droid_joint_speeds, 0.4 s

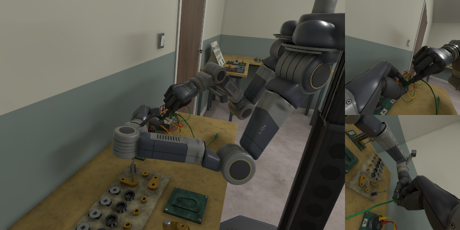R joints -20 31 -31 100 13 -61 -30, 457 183 1013, 58 20 -79, 13 93 33, 0, tips 15 37 126, 16 53 126, 6 44 65, -10 41 58, -22 40 53. L joints 40 37 -21 62 99 -103 -34, 482 195 994, -34 -82 -45, -71 54 -46, 2, tips 15 -34 125, 16 -56 126, 7 -45 63, -10 -42 56, -22 -42 51. Torso joints 603. Base. Camera 212 874 1333, 28 -87 -40, -94 -33 6

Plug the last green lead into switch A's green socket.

[0.00, 0.00, 0.00, 0.00, 0.00, 0.00, 0.00, 1.00, 0.000, 0.000, 0.000, 0.000, 0.000, 0.000, 0.000, 0.003, -0.001, 0.000, 0.003, -0.003, -0.001, 0.002, -0.002, 0.00, 0.00, 0.00, 0.00, 0.00, 0.00, 0.00, 0.90, -0.001, 0.014, 0.001, -0.002, -0.021, 0.002, 0.000, 0.003, 0.004, 0.000, 0.000, 0.000, -0.001, 0.001, 0.004, 0.000, 0.000, 0.000, 0.000]
